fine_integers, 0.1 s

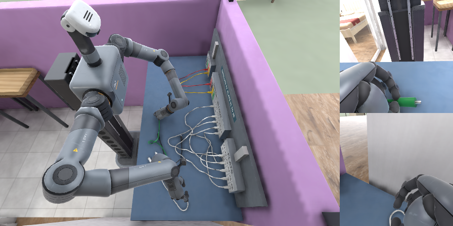R 444 -483 142, 40 11 -91, 9 -99 -8, 6, tips 17 31 108, 25 62 109, 6 44 75, -13 40 66. L 297 28 22, -13 39 -91, 88 46 7, 0, tips 16 -37 106, 24 -52 108, 6 -44 69, -13 -40 61. Base. Camera 404 -569 984, -3 53 -85, 100 -1 -4
44416,-48328,14169,-29787,-1102,-6323,603,1731,3058,10767,2533,6209,10876,560,4412,7466,-1308,3987,6619,29683,2777,2205,-14286,-23983,-3887,0,1580,-3651,10646,2437,-5179,10825,560,-4356,6926,-1324,-4040,6099,0,0,0

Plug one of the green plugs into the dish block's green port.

44375,-48255,14225,-29812,-1106,-6326,581,1723,3035,10765,2510,6257,10853,560,4353,7412,-1333,3969,6603,28013,7122,4845,-14910,-23543,-4152,0,1817,-4392,10342,2337,-4376,10411,560,-4357,6624,-1322,-4039,5892,-9,0,0
